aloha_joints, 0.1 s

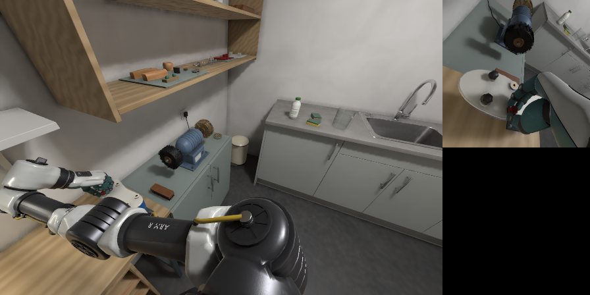R joints 65 -7 28 -39 -107 107, 612 -264 1024, 0 -1 -100, -30 -95 1, 9, tips 15 33 124, 24 56 125, 6 58 126, -10 42 56, -22 41 51. Torso joints 417. Base. Camera 30 -84 1535, 31 -74 -60, -92 -39 1
[1.137, -0.124, 0.492, -0.678, -1.862, 1.875, 0.09, 0.015, 0.033, 0.124, 0.024, 0.056, 0.125, 0.006, 0.058, 0.126, -0.010, 0.042, 0.056, -0.022, 0.041, 0.051, 0.417, 0.000, 0.000, 0.000]

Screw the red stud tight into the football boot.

[1.157, -0.125, 0.454, -0.664, -1.872, 1.927, 0.00, 0.014, 0.045, 0.120, 0.023, 0.051, 0.123, 0.005, 0.047, 0.121, -0.011, 0.043, 0.056, -0.021, 0.041, 0.051, 0.417, 0.000, 0.000, 0.000]
